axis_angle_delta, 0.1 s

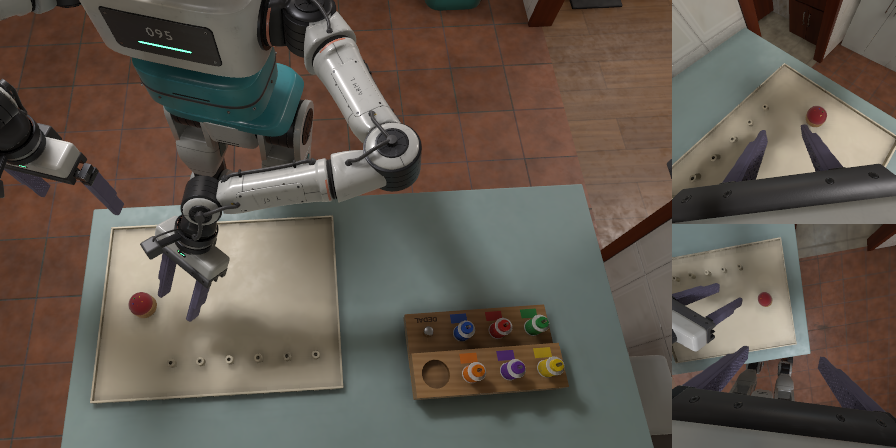R 435 -68 244, 0 0 -100, 0 -100 0, 128. L 540 110 95, 48 -23 -85, -40 -92 2, 62. Base. Camera 691 455 1030, -37 -10 -92, -25 97 0

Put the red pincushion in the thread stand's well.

right position: 0.0 0.0 0.0
left position: 0.8 -5.3 -0.1; rotation: -0.08 -0.23 -0.97 7.4
